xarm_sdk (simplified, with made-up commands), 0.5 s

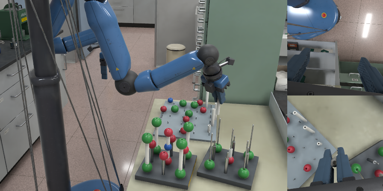R 525 -365 209, 40 19 -90, 43 -90 0, 12. L 196 216 147, 0 0 -100, 54 84 0, 94. Base. Camera -114 -1432 761, 27 87 -41, 96 -29 0
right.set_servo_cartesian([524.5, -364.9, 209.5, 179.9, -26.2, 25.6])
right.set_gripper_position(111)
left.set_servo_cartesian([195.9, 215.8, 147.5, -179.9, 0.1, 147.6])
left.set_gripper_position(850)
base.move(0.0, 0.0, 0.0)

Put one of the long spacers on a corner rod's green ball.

right.set_servo_cartesian([493.1, -436.8, 241.1, 179.9, -26.1, 25.6])
right.set_gripper_position(77)
left.set_servo_cartesian([195.8, 215.7, 147.6, -179.9, 0.1, 147.6])
